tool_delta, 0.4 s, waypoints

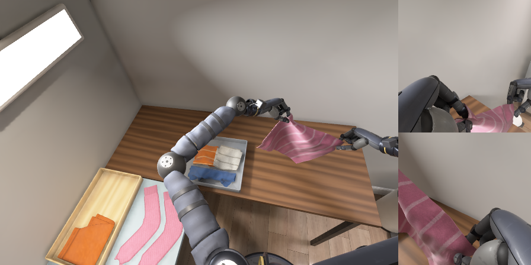R 463 716 438, -56 82 10, -2 -14 99, 0, tips 16 40 123, 17 54 124, 6 45 63, -10 43 56, -22 42 51. L 264 611 507, 64 68 -35, -65 24 -72, 0, tips 13 -44 122, 17 -53 124, 6 -45 63, -10 -43 56, -22 -42 51. Base. Camera 972, -11 78 61, 99 14 0

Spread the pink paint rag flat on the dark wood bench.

R484520466484472505500t503527487i505473486m500500500r500500500l501499500 L464498529521501483500t506477488i504523487r500500500l500500500 B500500500
